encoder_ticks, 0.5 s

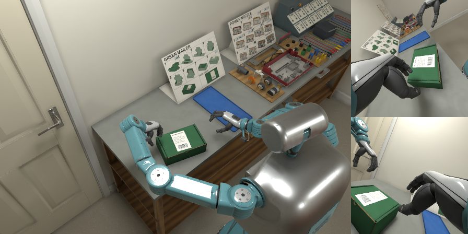R joints 62 35 -74 137 -7 -77 90, 478 -21 183, 51 43 -74, 82 2 58, 50, tips 15 14 125, 21 79 125, 5 80 125. L joints 96 41 -81 56 120 -80 -53, 590 262 172, -16 -6 -99, -36 93 0, 50, tips 15 -14 124, 21 -79 126, 4 -79 126. Torso joints 271. Base. Camera -138 692 1336, 51 -39 -76, -60 -80 0
2748,2452,1206,3609,1967,1170,3072,50,15,14,125,21,79,125,5,80,125,3145,2520,1122,2689,3411,1141,1449,50,15,-14,124,21,-79,126,4,-79,126,271,0,0,2048

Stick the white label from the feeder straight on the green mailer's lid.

done
